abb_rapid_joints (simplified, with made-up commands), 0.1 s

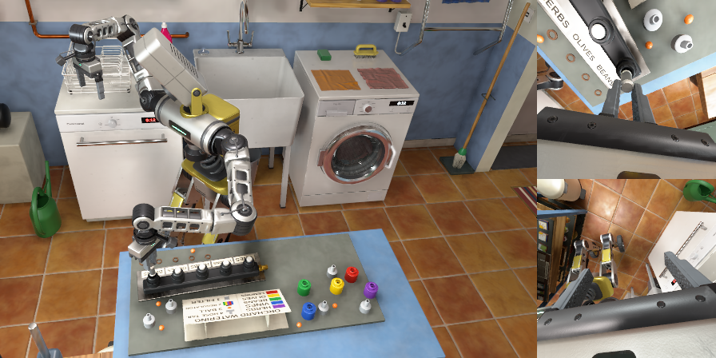R joints 19 133 17 111 -35 104 -152, 251 -316 418, 0 0 -100, 0 -100 0, 110. L joints 78 51 -70 92 -97 101 -39, 480 278 146, 0 0 -100, 98 20 0, 18. Torso joints 390. Base. Camera 991 1098 1316, -60 -46 -65, -66 75 8
T_ROB_R: MoveAbsJ [18.6,133.4,17.3,111.1,-35.5,103.9,-152.2], v10, fine, tool0;
T_ROB_R: g_MoveTo 110.0;
T_ROB_L: MoveAbsJ [78.2,51.2,-70.2,92.4,-97.0,100.9,-39.4], v10, fine, tool0;
T_ROB_L: g_MoveTo 18.0;
Set_torso [390.0];
Set_base [0.0,0.0,0.0];

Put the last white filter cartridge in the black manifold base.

T_ROB_L: MoveAbsJ [77.2,51.1,-70.6,92.3,-97.6,99.8,-39.4], v60, fine, tool0;
T_ROB_L: g_MoveTo 12.1;
